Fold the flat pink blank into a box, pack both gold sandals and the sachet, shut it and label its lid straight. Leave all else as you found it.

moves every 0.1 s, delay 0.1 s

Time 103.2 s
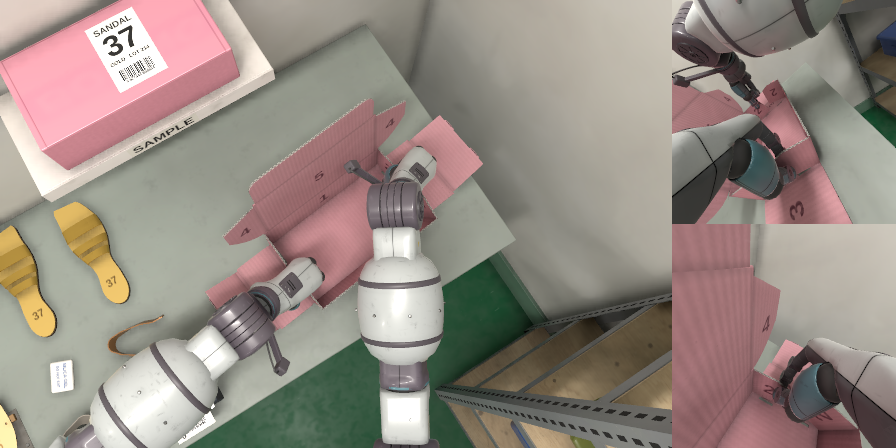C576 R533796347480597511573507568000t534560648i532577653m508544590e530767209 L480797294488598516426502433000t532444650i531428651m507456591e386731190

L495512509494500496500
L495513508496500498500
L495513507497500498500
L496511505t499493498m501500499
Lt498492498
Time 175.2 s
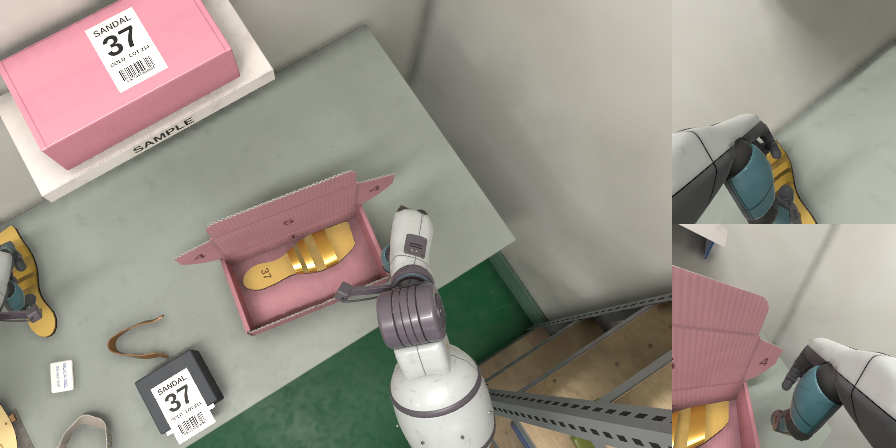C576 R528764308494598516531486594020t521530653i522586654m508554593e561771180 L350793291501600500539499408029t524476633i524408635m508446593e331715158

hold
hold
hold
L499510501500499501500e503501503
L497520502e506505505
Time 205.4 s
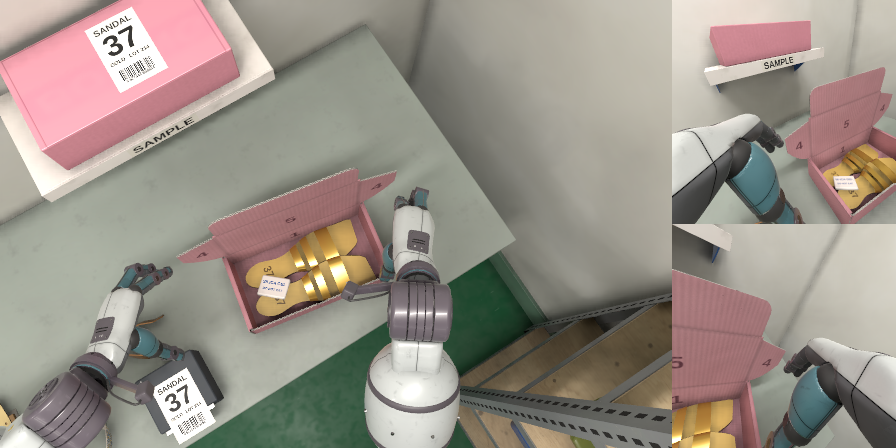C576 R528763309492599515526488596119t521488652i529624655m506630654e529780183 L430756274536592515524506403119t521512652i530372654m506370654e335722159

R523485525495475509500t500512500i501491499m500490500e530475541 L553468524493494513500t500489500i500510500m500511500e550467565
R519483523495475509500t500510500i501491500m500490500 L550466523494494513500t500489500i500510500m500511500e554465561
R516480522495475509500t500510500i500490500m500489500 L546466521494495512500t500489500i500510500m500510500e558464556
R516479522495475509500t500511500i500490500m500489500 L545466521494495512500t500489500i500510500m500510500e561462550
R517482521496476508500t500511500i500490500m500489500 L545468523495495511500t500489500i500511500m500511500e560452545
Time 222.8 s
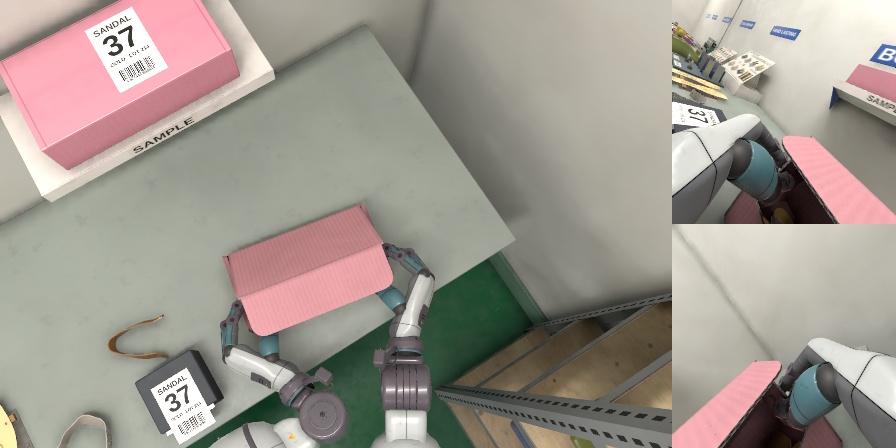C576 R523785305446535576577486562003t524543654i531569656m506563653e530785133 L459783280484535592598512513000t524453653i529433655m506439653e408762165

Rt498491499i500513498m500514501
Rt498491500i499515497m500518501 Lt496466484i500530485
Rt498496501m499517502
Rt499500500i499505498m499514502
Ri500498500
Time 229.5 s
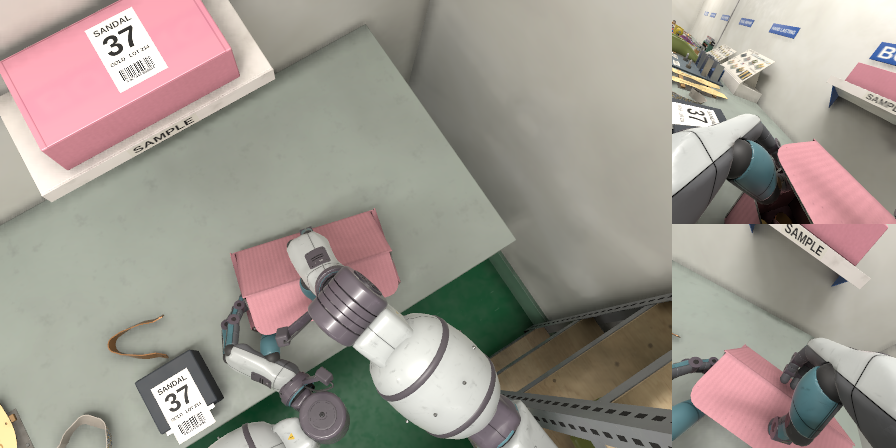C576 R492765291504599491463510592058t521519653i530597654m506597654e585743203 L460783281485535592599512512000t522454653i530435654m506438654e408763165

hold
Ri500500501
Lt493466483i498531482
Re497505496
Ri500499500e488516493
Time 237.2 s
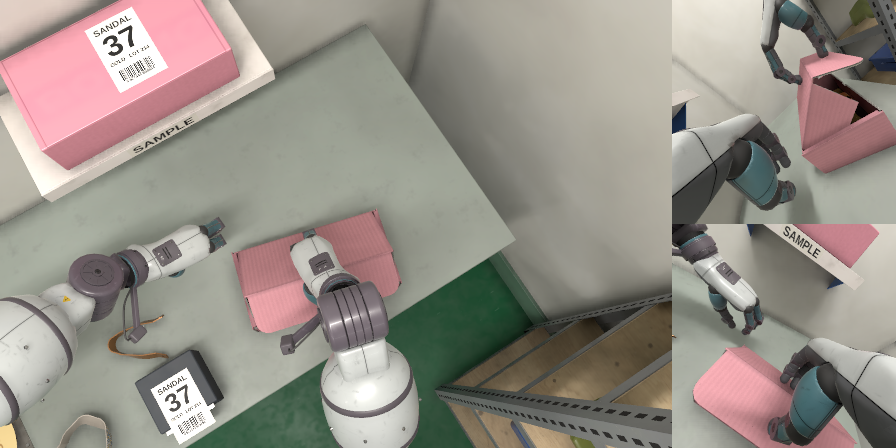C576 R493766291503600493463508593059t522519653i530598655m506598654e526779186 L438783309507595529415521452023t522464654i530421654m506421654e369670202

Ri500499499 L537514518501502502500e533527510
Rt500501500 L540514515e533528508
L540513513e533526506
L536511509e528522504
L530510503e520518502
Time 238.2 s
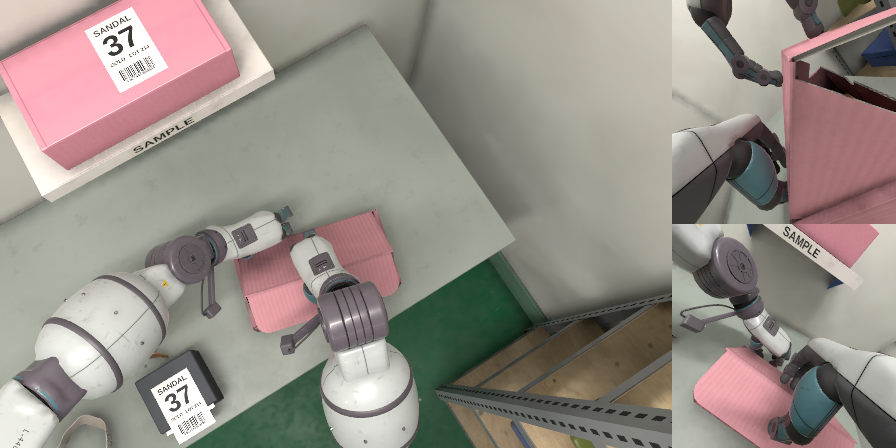C576 R493766290503600493463508593058t521519654i530597655m506598654e526779186 L467794318505595530411518457023t521464654i530421654m506421654e392688209

Lt501499499
hold
R503505499506502502500i500500499
R508510498513506505500e517510462
R510515497517507506500e523511450
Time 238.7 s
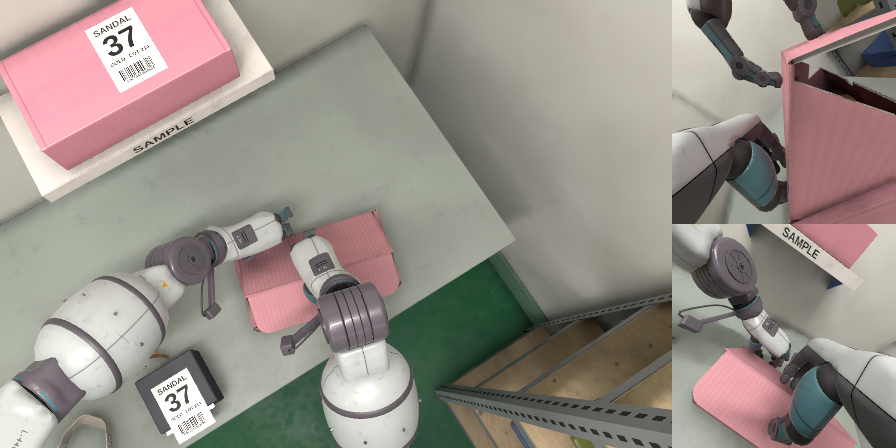C576 R493766291503600494463507593059t521518653i530597655m506598654e526780184 L467794317505595530411519457022t521463653i530421654m506421654e392688208

R508517499518504506500e523509448
R504520501517502505500e524505451 Lt501501501
R502522501516501505500e529500453
R502523497517500505500e532497449 Lt501501501
R503523492519500506500e529495443
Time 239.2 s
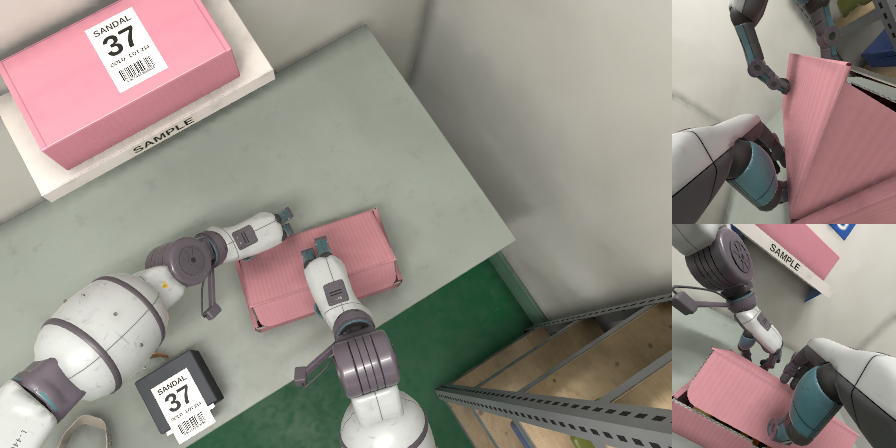C576 R495775291493597524471475593059t522518653i530597654m506598654e539783160 L467794317505595530411519457022t521463653i530421654m506421654e392688209

R504522488517500506500e528493446 Lt501501500
R503519488514500505500i500501501m501500500e520493456 Lt502501500
R502515491502499501500t501504499i500494500m500495499e511496482
R500510494489499497500t502506499i500490500e505499512 Lt502500500
R498506497480500494500e505499534
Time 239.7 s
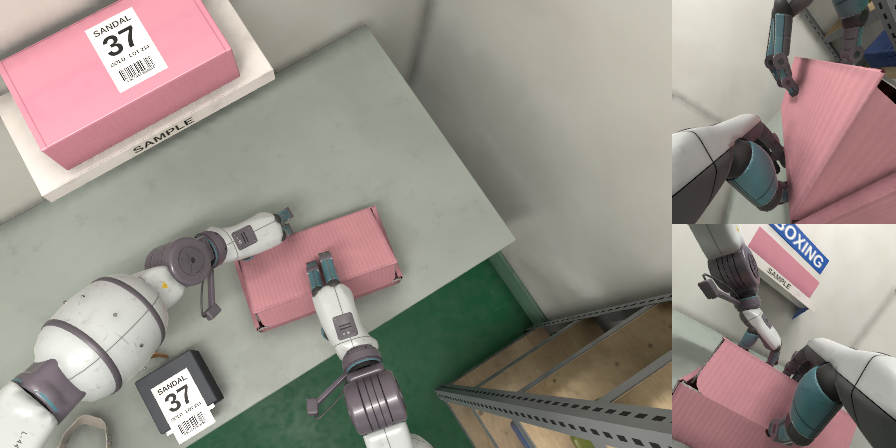C576 R496781287486588546474452584069t520518653i530607655m506608655e551780139 L467794317506595530411519457023t521464653i530421654m506421654e392689208

R498507496477500493500e505498543
R498511496475500493500 Lt501499500
R500505499477500494500t500504500i500497500
R500506499480500494500t500496501i500501500m500497500 Lt500499500
R500510499483500495500i500501500
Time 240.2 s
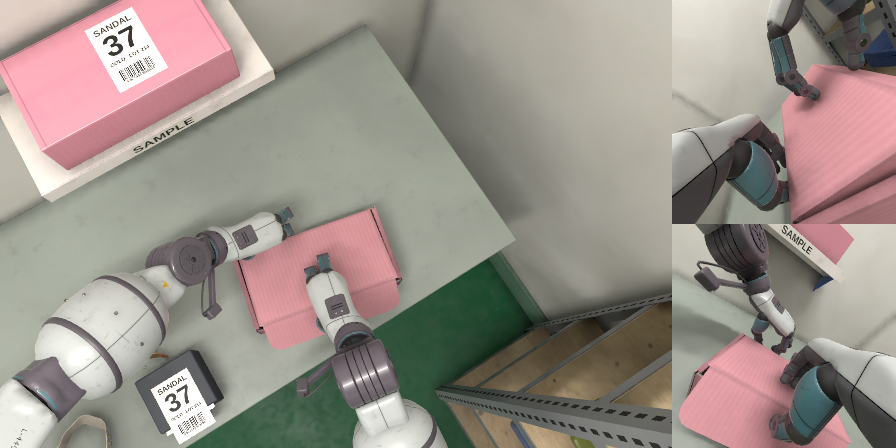C576 R496784284497599512471488595054t522523652i530597655m505599654e552779160 L467794318505595530411519457023t522464653i530421654m506421654e392688209

R500509499489500497500 Lt499500500
Ri500498500
R500509499i500497500m501500501
Ri500496500
Ri500495500
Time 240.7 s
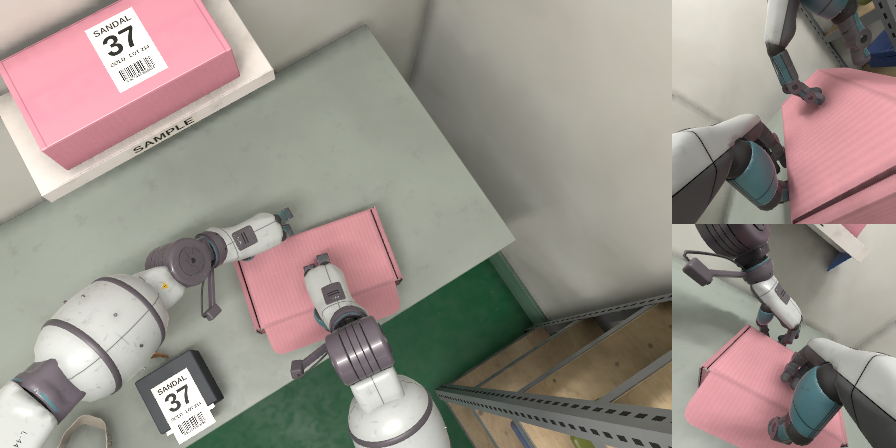C576 R497785284501600498471503596060t521519653i530600654m505597654e552778168 L467794317505595530412519457022t522463653i530421654m506421654e392689209

hold
Ri500495500
R501505500497498499500i499494500
R503500500498496499500
R504496499502496501500i499493500m500501501
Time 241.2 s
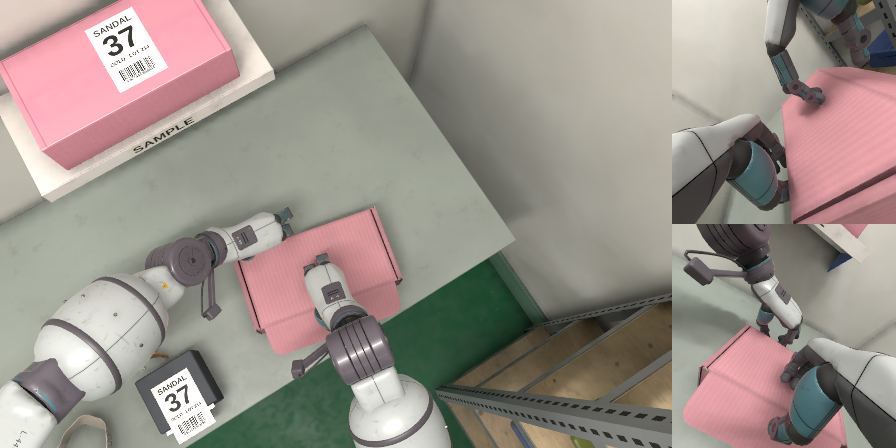C576 R497785284501600498470502595059t522519653i530600654m506597654e552778169 L467794317505595530412519457022t522463653i530421654m506421654e392688209

R506493496508498503500
R506489493512499504500i501502501
R505488493513500504500i501504500
R502486498506500502500
R499483505497500499500
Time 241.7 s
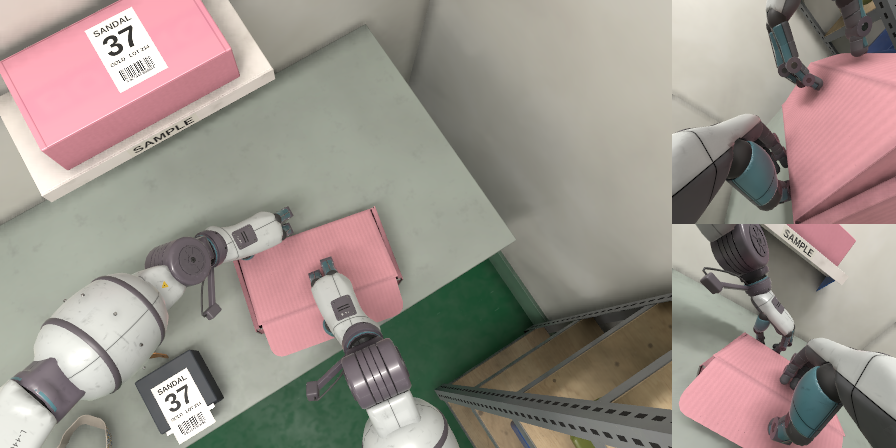C576 R499780282496599513467486593058t522519653i530596655m506598655e556778159 L467793317505595531411519457022t522463653i530421654m506421654e392688209

R497480511491500497500
R496480513488500496500m500499499
R496480514487500496500
R495480513488500496500
R495483513489500496500
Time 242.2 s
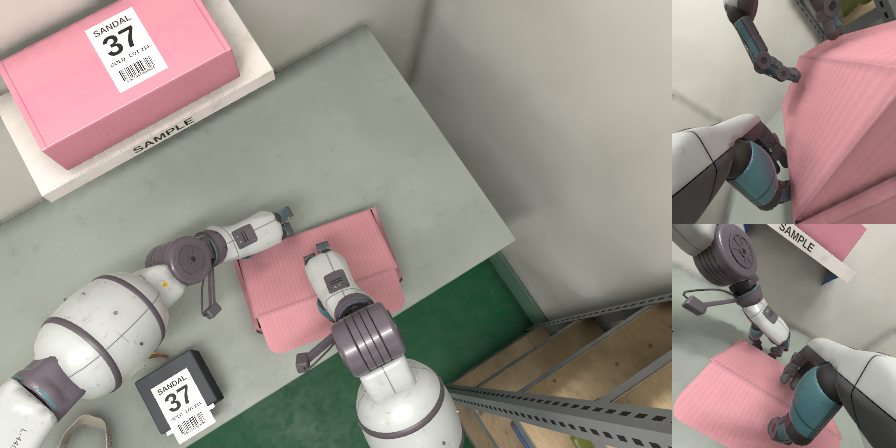C576 R498770287501600496466504594058t522519653i530597654m506597654e555774178 L467794318505595530411519457022t522463653i530421654m506421654e392688209

R495486513490499496500
R497491510493500497500
hold
R500500500499500500500
hold
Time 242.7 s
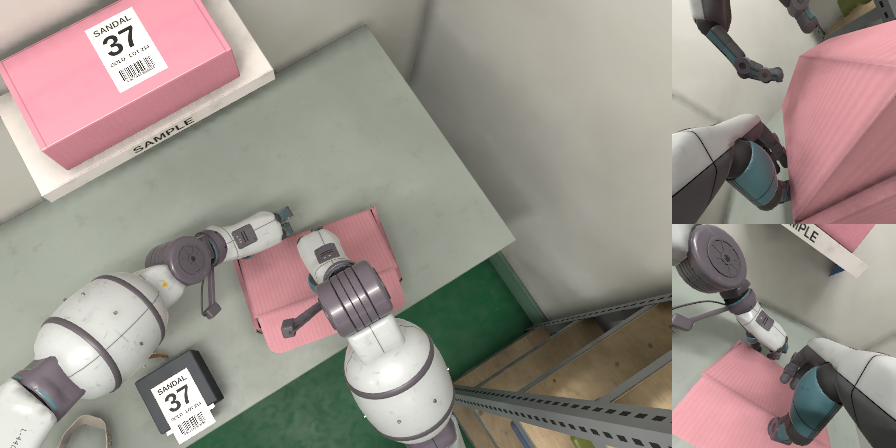C576 R496765291506598484467518593058t522519653i530597654m506597654e552768196 L467794318505595530411519457022t522463653i530421654m506421654e392688209

Ri500501500m500501500
R499503496504500501500t500496500i500504500m500505500
R498506490509500503500t500492500i500508500m500508500
R498508485512500504500t500491500i500509500m500509500
R499507484513500505500
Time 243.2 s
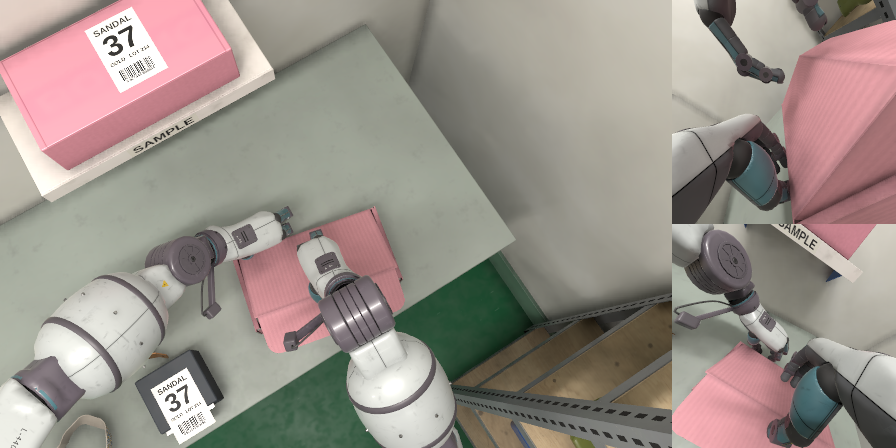C576 R496766289503600491466509594069t521513653i530603654m506603654e553770190 L467794318505595530412519457022t522463653i530421654m506421654e392688209

R499507485513500505500
R498508486513501504500
R498510488511501504500
R499512490509500503500
R500514494507500502500
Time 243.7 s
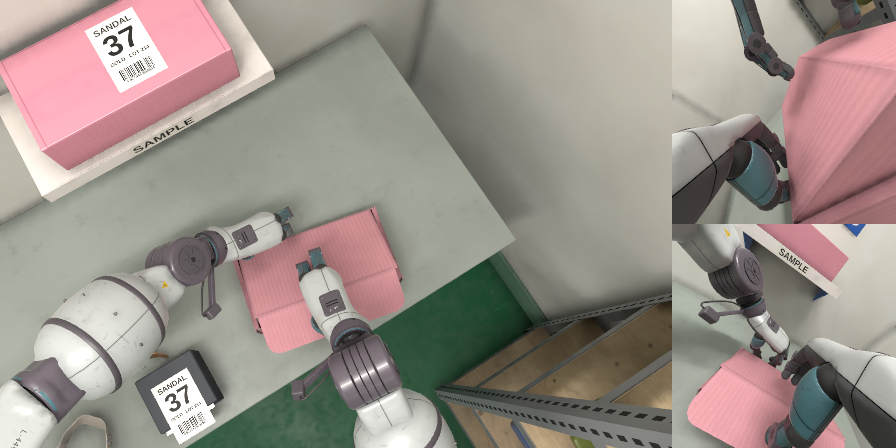C576 R494770283495599513467486593078t521509653i530607654m506607654e555777168 L467794317505595530412519457022t522463653i530421654m506421654e392688209

R500516497505500502500
R500518498506500503500
R501519497509500503500e495505462
R502520496513500504500t500499500
R502518496516500505500
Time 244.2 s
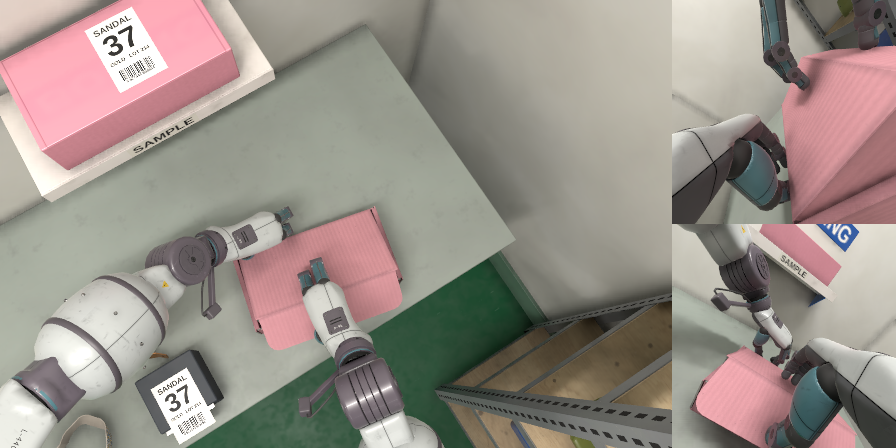C576 R494778281491596527468472590078t521509653i530607654m506607654e554779152 L467794318505595530411519457022t522463653i530421654m506421654e392688209

R501517499517500506500
R500516502516500506500
R498509507510500503500
R496500512502500500500
R496496511
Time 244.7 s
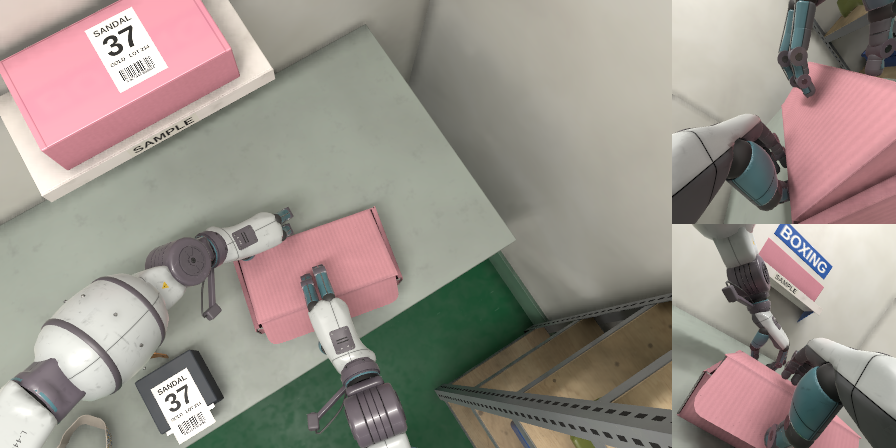C576 R494784283483586547471450581080t521507653i530607654m506607654e552779133 L467794317505595530411519457022t521463653i530421654m506421654e392688209

Rt500503500
hold
R500499500t501504500
Rt501504500
Rt501504500
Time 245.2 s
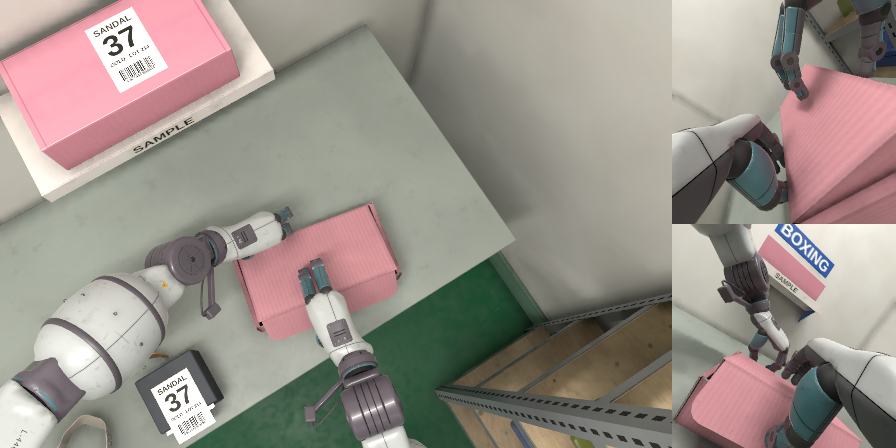C576 R493784285484587546470451582080t521507653i530607654m506607654e551780137 L467794318505595530411519457022t521463653i530421654m506421654e392688209

R499500504499499500500
R499498507499498500500t501505500 L501500499
R499494508498498499500 L502500498i500501500
R499491507497499499500 Lt502500499e497503499
R498488507497500499500t500505500 L501500498
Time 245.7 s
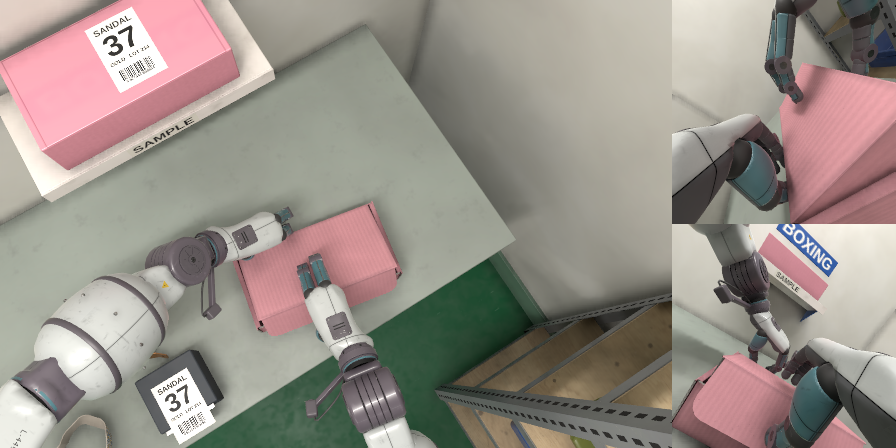C576 R493782287484589544468454583079t522508653i530607654m506607654e553779141 L467794317505595530411519457022t520463653i530421654m506421654e392688209

R497488507497500499500 Lt502500500
R497489507497500499500 Lt502502500
R497489507496500499500t501505500 Lt501498500i500502500
R497489508496500499500 Lt501494499i500504499m500502500
R497488508496500498500 Lt501491498i500506498m500503499
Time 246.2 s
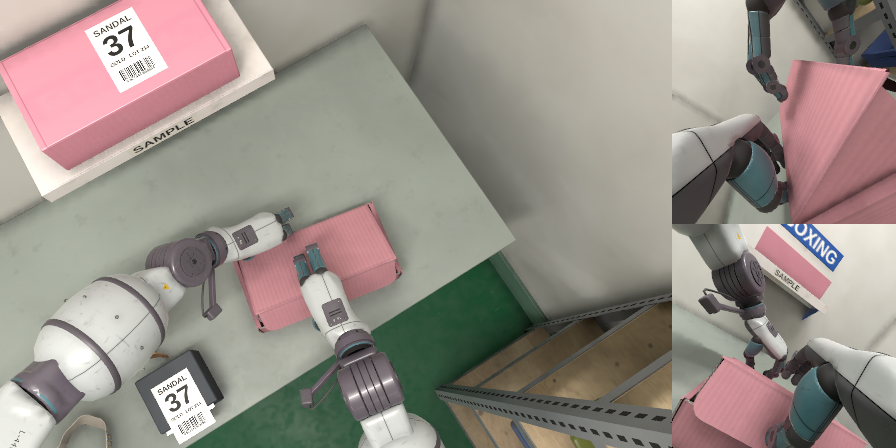C576 R492777290486591538467459585079t521508653i530607654m506607654e553779150 L467794317505595530412519457022t521463653i530422654m506421654e391689208

R496490508496500498500 Lt501493499i500504499
R496490509497500499500t501506501 Lt501498500i500502500
R498493507498500500500 L500501499t500502501i500499501m500500501
R499497503499500500500 Li500499500m500499501
Lt500503501i500499500
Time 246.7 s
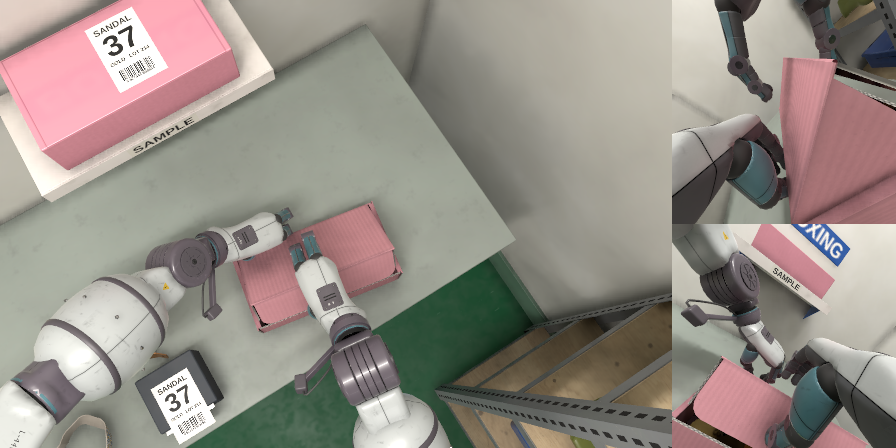C576 R491771293488594532466465588079t521508653i530607654m506607654e553779161 L467793317505595530412519457013t521457652i529424654m506423654e391689208

Lt501503501i500499500m500499500
Lt501503501i500498500m500499500
R499502504500499500500
R498505506499498499500 Lt501503500m500499500
R498508507498499499500
R498510506t500505500
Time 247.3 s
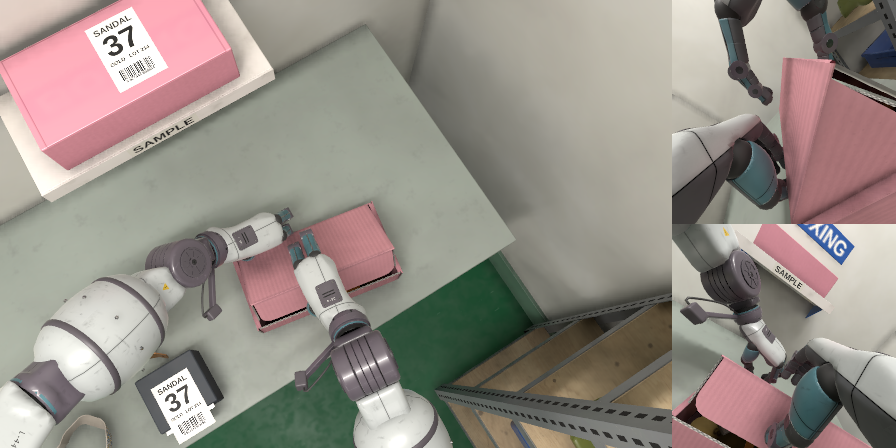C576 R490772294488594531465467588078t522509654i530607654m506607654e554778163 L467793317505595530412519457017t521460653i529423654m506422654e391689208

R499512503
R500512500
R501512499502500501500 Lt501500500
R502511498
R502512497503500501500t499504499 Li501500500
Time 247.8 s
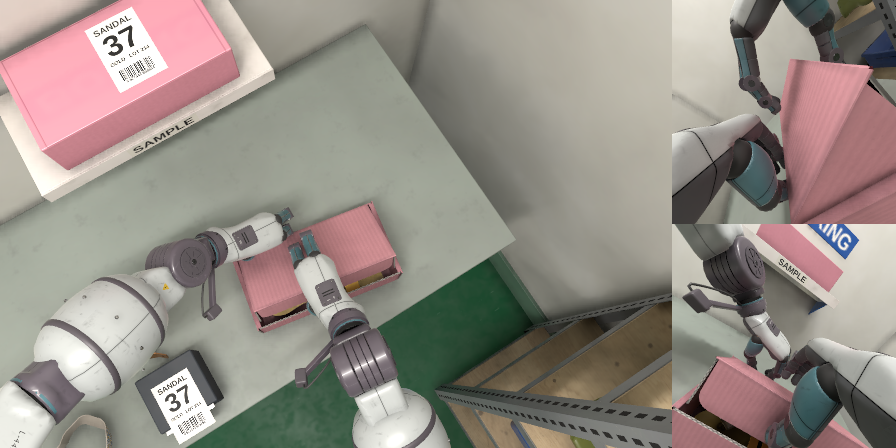C576 R490778294488595530465467588078t522509654i530607654m506607654e553778162 L467793317505595530412519457018t521461652i529423654m506421654e391689208

R502511496503500501500 Lt501499500m500501500
R501509497503500501500
Rt499503500
Lt501501500
Rt499503501 Lt501501501
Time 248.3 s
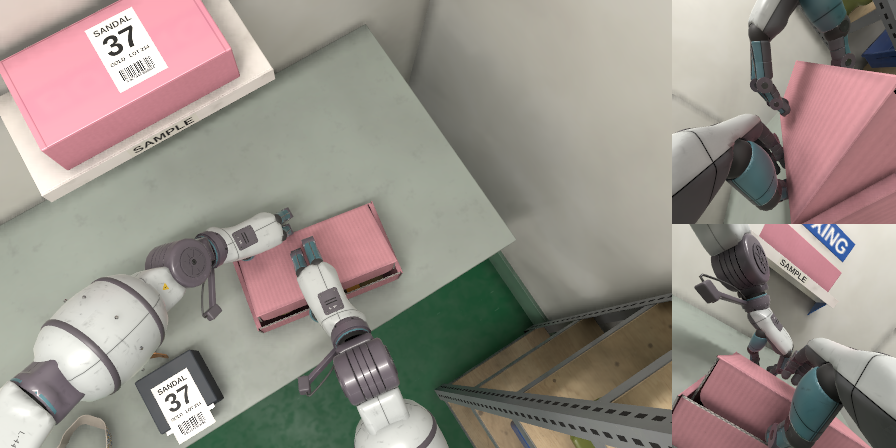C576 R491781293487593534465464586077t521510653i530607654m506607654e554779156 L467793317505595530412519457017t521460652i530423654m506422654e391689208

R501502501t499503501 Lt501502501m500499500
R502501496498500499500t499503501 Li500499501
R504501490494500498500
R505501486491500497500
R506502486490500496500t500501500
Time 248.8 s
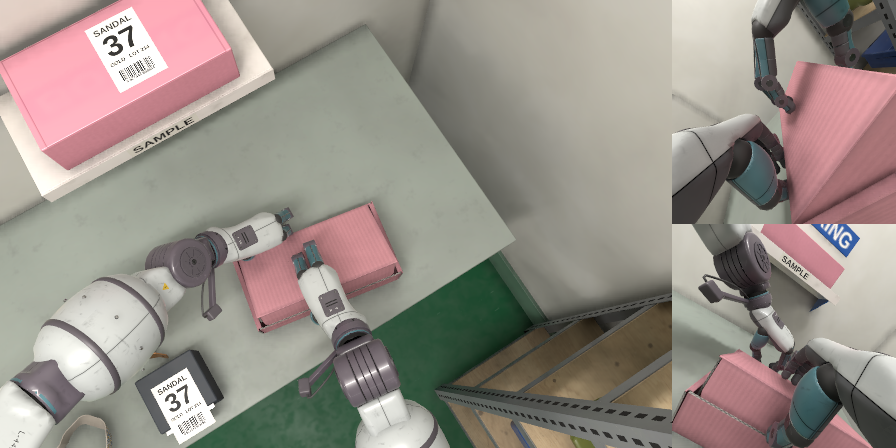C576 R492781290489595528465469588076t521511654i530607654m506607654e554779156 L467793317505595530412519457019t521461653i530422655m506421654e391689208

R507504487488500495500t501498499 Lt500501500
R508508488486500495500t501497499
R507510492485500494500m500497500 Lt500502500i500499500
R504511495483500494500
R503509498486500495500m499495500
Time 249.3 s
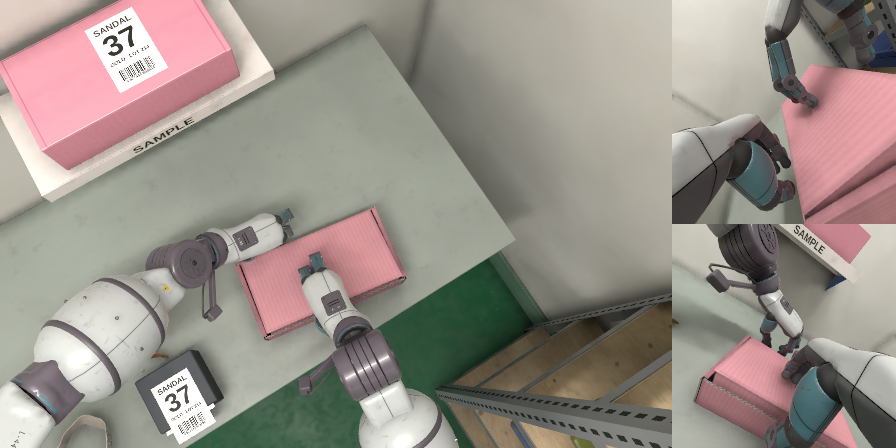C576 R495784283497600509463490592079t521509653i530608654m506610654e558776163 L467794317505595530412519457021t521462653i530422655m506421654e391689208

R501509499492500497500
R501511498495500498500m499495501
Rm499494501
hold
Ri500498501m500492502
